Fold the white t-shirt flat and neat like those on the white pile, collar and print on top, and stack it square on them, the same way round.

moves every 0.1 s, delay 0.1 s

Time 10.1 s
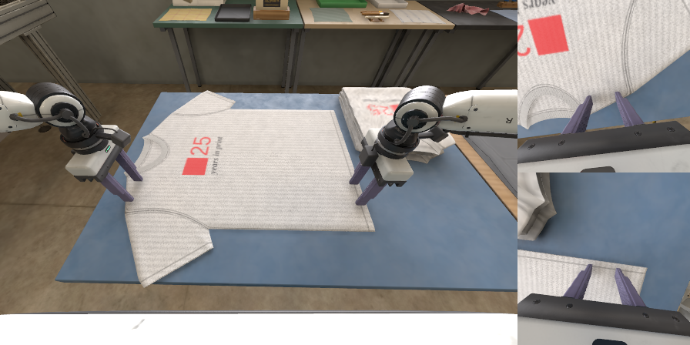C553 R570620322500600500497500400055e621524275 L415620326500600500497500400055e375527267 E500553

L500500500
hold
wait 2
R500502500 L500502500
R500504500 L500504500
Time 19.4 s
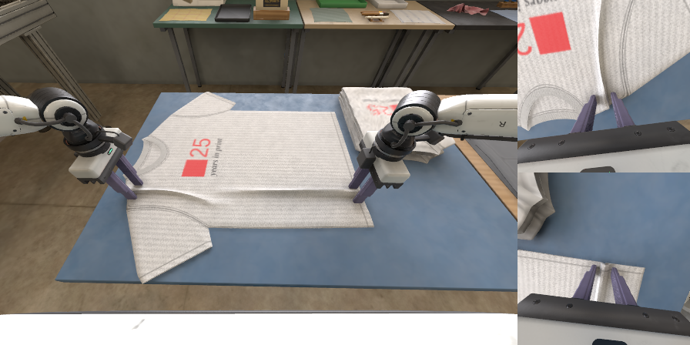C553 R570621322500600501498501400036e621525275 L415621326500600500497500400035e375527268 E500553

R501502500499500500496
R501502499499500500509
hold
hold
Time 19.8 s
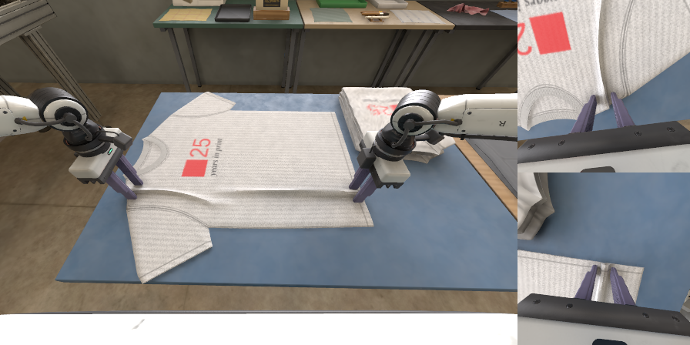C553 R570621322500600500498500400032e621525275 L415621326500600500497500400035e375527268 E500553

R500503500
hold
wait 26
R500502500500500500496 L500502500500500501495
hold
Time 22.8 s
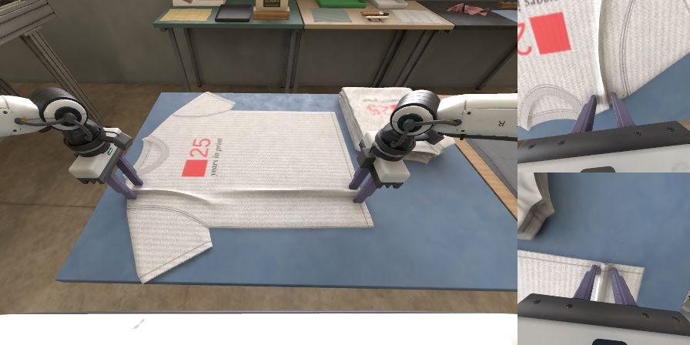C553 R570621322500600500498500400035e621525276 L415621326500600500498500400035e375527268 E500553

hold
hold
hold
R501502500500500500497 L500502499500500500497
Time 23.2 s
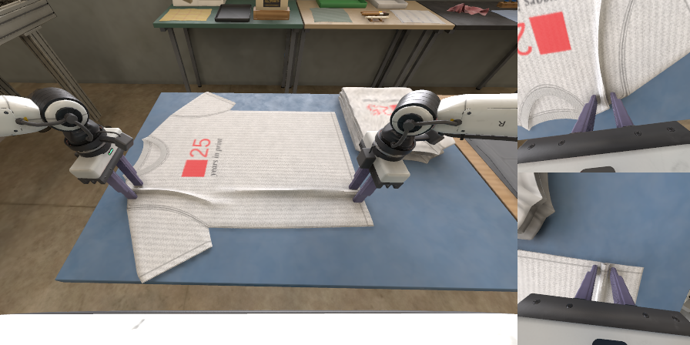C553 R569621322500600500498500400031e621525276 L415621326500600500497500400030e375527268 E500553

hold
hold
R500502500500501500497 L499502500499500500497
hold
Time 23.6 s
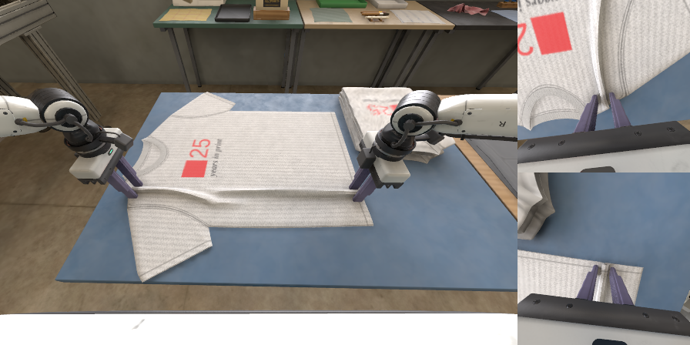C553 R570621322500600500498500400028e621525275 L415621326500600501497501400028e375527268 E500553

hold
hold
R501502499500500500495 L500502499500500500495
hold
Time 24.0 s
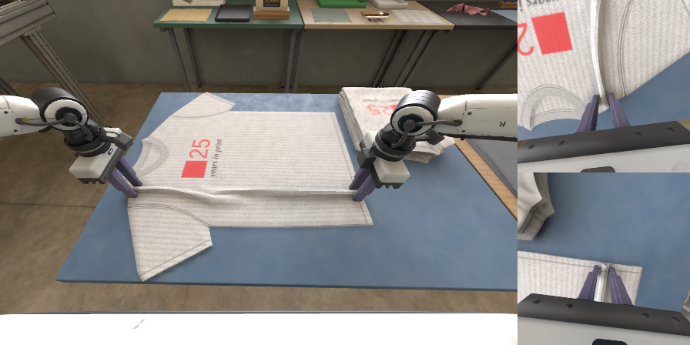C553 R569621322500600500497500400025e621525275 L415621326500600500497500400025e375527268 E500553

hold
hold
R500502500499500500495 L499502499499500500495
hold
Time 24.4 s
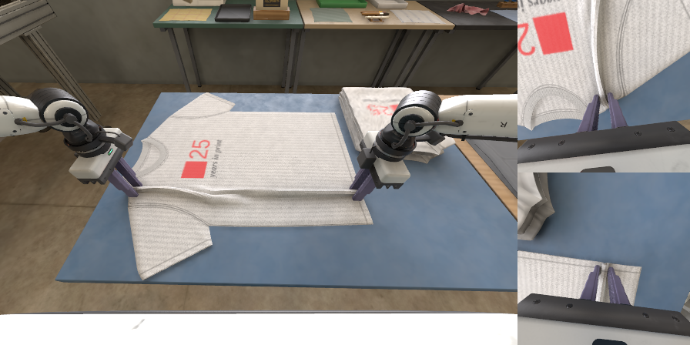C553 R570621322500600501497501400016e621525275 L415621326500600501497501400015e375527268 E500553

R500502500500500500497 L499502500500500500497
hold
R501502499500500500497 L500502500500500501497
hold
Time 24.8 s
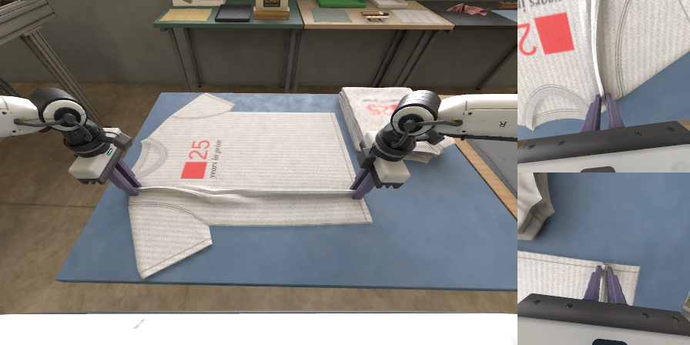C553 R569621322500600501497501400011e621525275 L415621326500600501497501400011e375528268 E500553

L499502499499500500500
hold
R500502500499500500496 L500502499500500500497
hold
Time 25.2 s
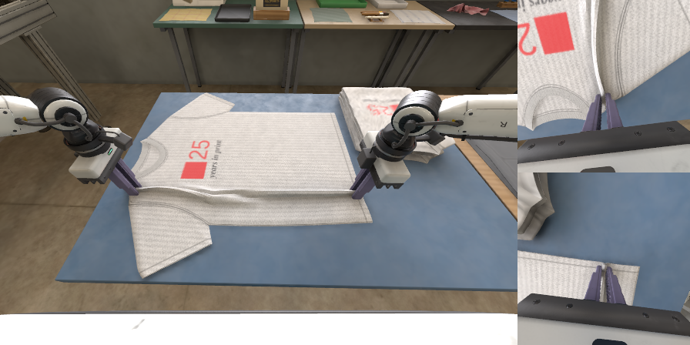C553 R570621322500600501497501400006e621525275 L415621326500600500497500400007e375527268 E500553

hold
L499502500
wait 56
R501499500 L499499501
R501496502 L499496502
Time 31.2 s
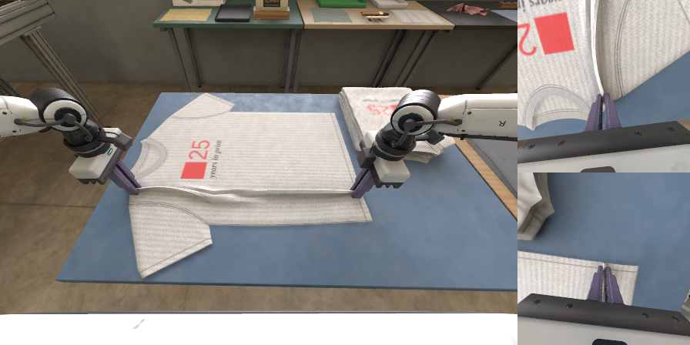C553 R570621322500600500497500400006e621525275 L415621326500600501497501400007e375527268 E500553

R501491504 L500490504499500500495
R501485506500500500495 L500485506
R501481508 L499481508500500500500
R500479509 L499479509
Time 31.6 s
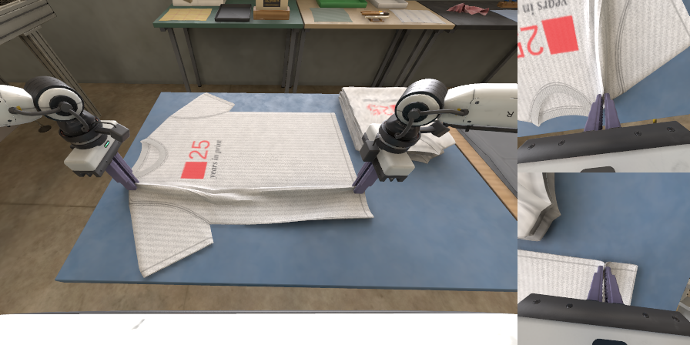C553 R570616324500600500497500400005e621524275 L415616328500600500497500400006e376526268 E500553

R500477509 L499477509
R501476510e496488501 L499476509
R501477509 L499476510
R501478509500500499500 L499479509
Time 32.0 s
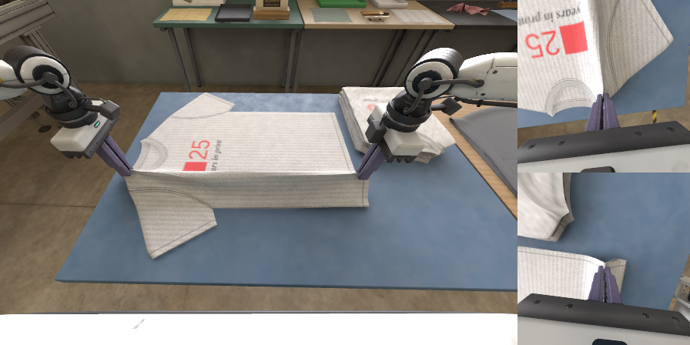C553 R570606328500600500497500400004e620520275 L414606332500600500497500400004e376523268 E500553

R501480508 L499481508e505489504
R501483507 L499484506e504491503
R501488505 L499487505
R500492503 L499492503
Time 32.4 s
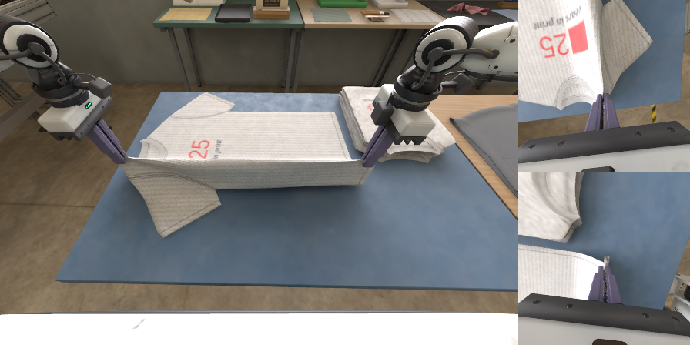C553 R570598331500600500497500400004e619516275 L414598335500600500497500400004e378520270 E500553

hold
L500499501
hold
hold
hold
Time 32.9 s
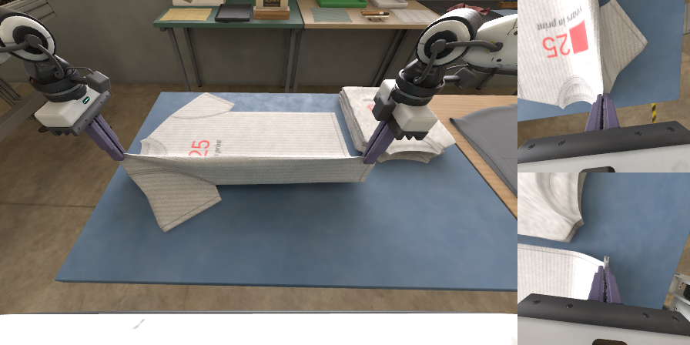C553 R571596332500600500497500400004e618516275 L414596336500600500497500400004e379519270 E500553

hold
hold
R501500500
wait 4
R500498501 L500498501
R500495503 L500495503
R500491505 L500491506
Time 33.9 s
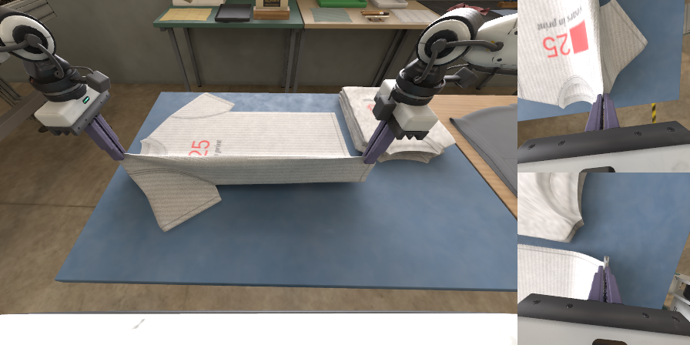C553 R571596332500600500497500400004e618516275 L414596336500600500497500400004e379519270 E500553

R500488508 L500488508
R500485511 L500485510
R500482512 L500482512
R500479514 L499479514
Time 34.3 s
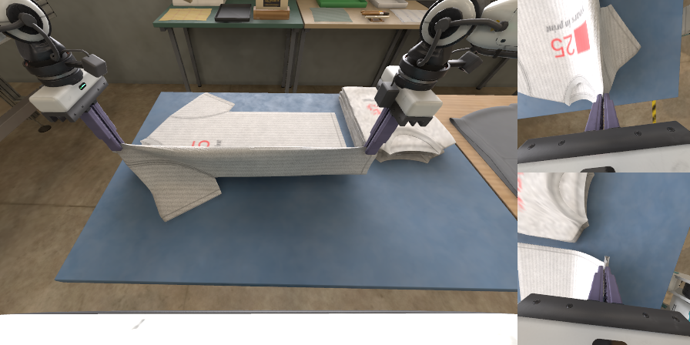C553 R571590336500600500497500400004e617514277 L414590340500600500497500400004e380517272 E500553

R501477515 L500477515
R500476516 L500476516
R500475516 L499475517
R500475517 L499475517
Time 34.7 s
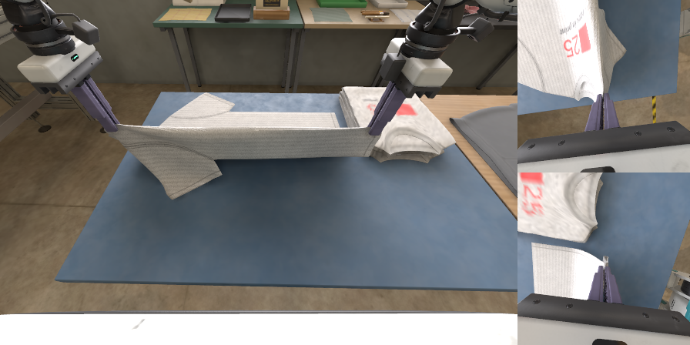C553 R571580342500600500497500400004e613511280 L414580347500600500497500400004e385514276 E500553

R501475517e486489507 L499475517
R501476516e485489507 L500476516
R500476516 L500477515501500501500
R500478514 L500479515
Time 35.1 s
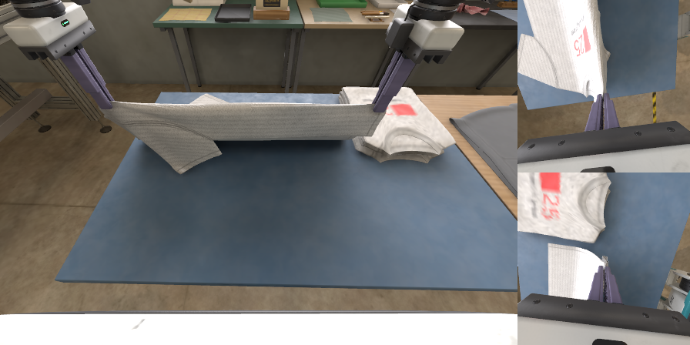C553 R571569350500600500497500400004e607507283 L414569354501600500497500400004e392511282 E500553

R500480513 L499480513
R501484511 L499483511
R501487509 L499486509
R500490507 L500491507
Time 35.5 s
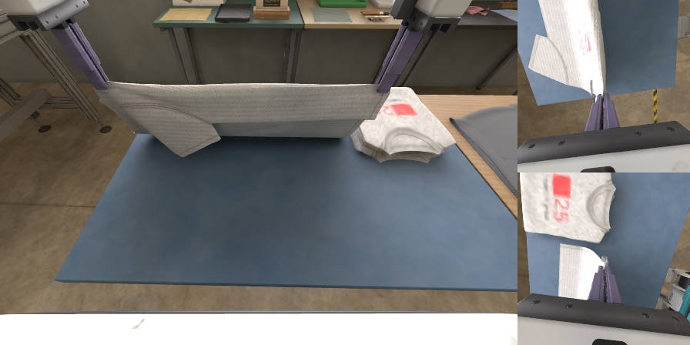C553 R571561355500600500497500400004e600505286 L414561359500600500497500400004e399508286 E500553

R500494504 L500494504
hold
L500499501
R500499500
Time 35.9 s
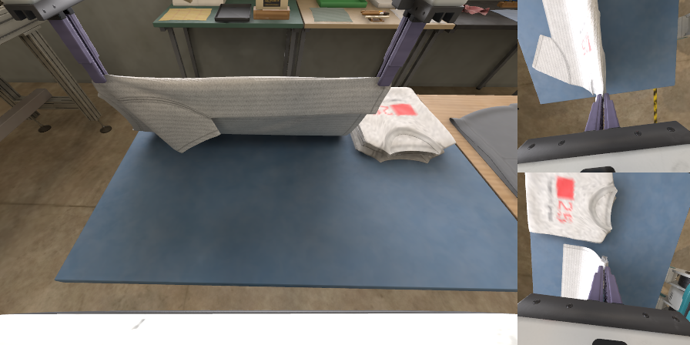C553 R571559356500600500497500400004e598504288 L414559361500600501497501400004e402507288 E500553

hold
hold
hold
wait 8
R501503498 L500503498
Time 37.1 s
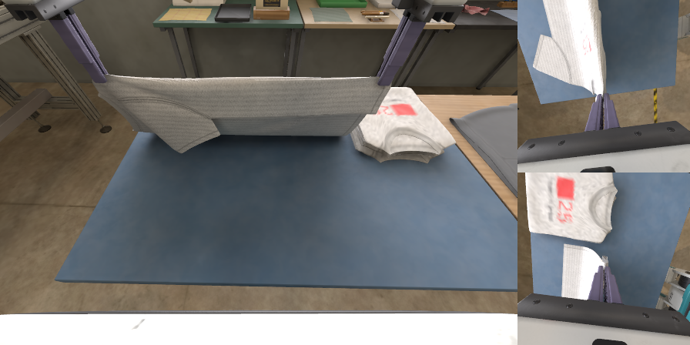C553 R571559356500600500497500400004e598504288 L414559361500600501497501400004e402507288 E500553

R501506496 L500506496
R500508495 L499507494
R500508494 L499507493
R500508491 L500508492e491499493
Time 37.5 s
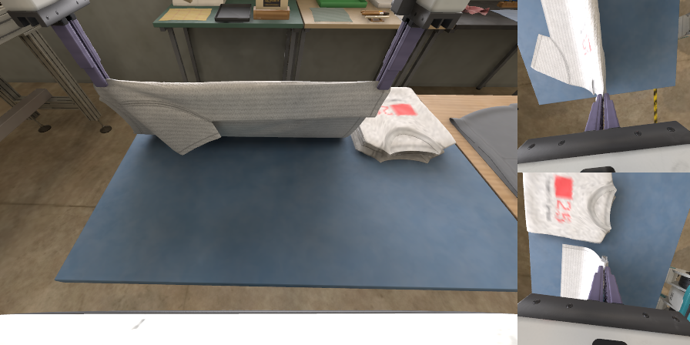C553 R571561355500600500497500400004e600505287 L414561359500600501497501400004e399508287 E500553

R501507489 L500507490
R501506488 L500505487
R500505486 L500505485
R500504483500500500500 L500505483
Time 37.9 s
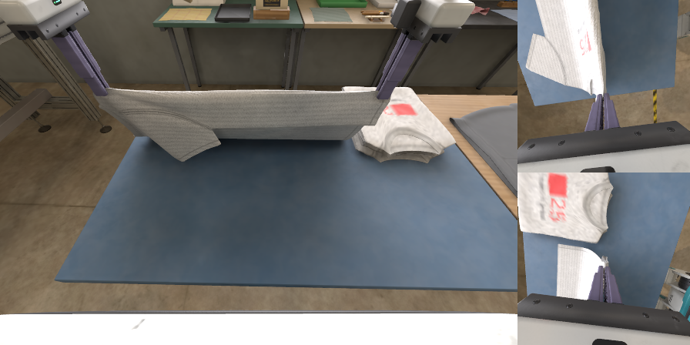C553 R571564351500600500497500400004e604505284 L414564355500600501497501400004e394508283 E500553

R500504481 L500504481
R500505480e513499488 L500505481
R500507481e512499488 L500507481
R500510482 L500510481
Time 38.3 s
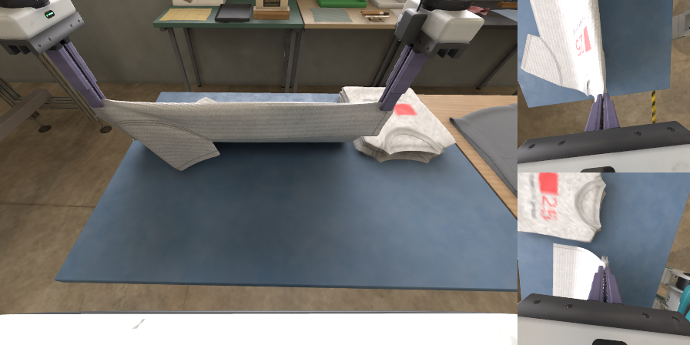C553 R571567343500600501497501400004e610505279 L414567347500600501497501400004e388508277 E500553

R501512482500500500500 L500512482
R501514482 L500514483
R500516482501500500500 L500516483500500500500
R500517483 L499517482501500500500
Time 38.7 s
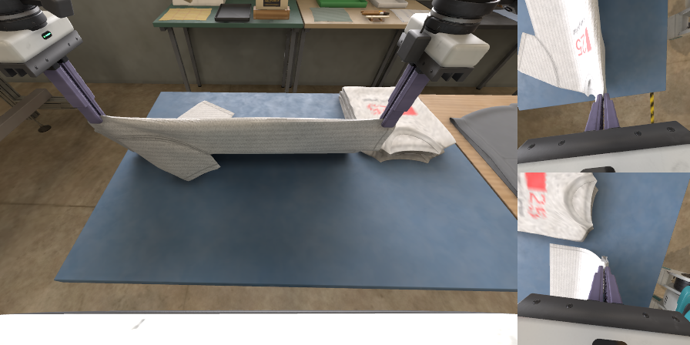C553 R571572335500600501497501400004e616507274 L414572340500600501497501400004e382511271 E500553

R500517482 L500518482
R500518482500500500500 L500518482501500500500
R501518482501500500500 L500518482e490506486
R501518483 L500517482
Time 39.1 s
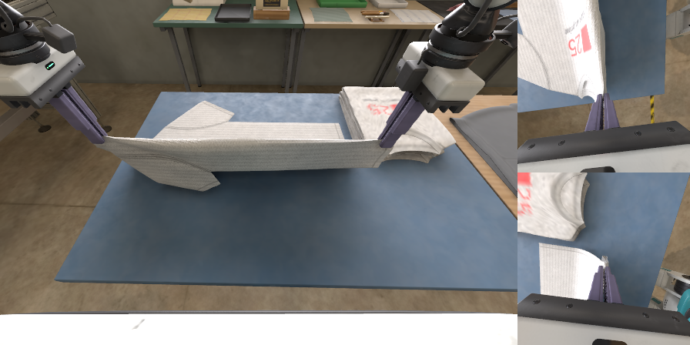C553 R571579327501600502497502400004e621510270 L414579332500600503497503400004e376515265 E500553

R500518483501500500500 L500518483501500500500
R500519483501500500500 L500519483
R500519482501500500500 L500519483501500500500
R501519483501500500500e508506490 L500519483501500500500
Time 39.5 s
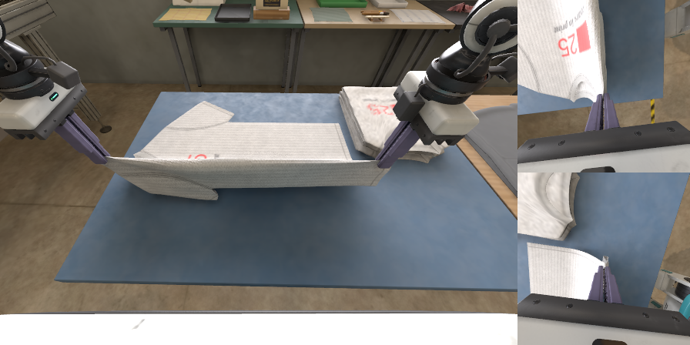C553 R571588320501600504497504400004e625514266 L414588324499600504497504400004e372519259 E500553

R501518483501500500500e507504490 L500518483501500500500
R500518483501500500500 L500518483501500500500
R500518483501500500500 L500518483501500500500
R501518484501500500500 L499518483501500500500
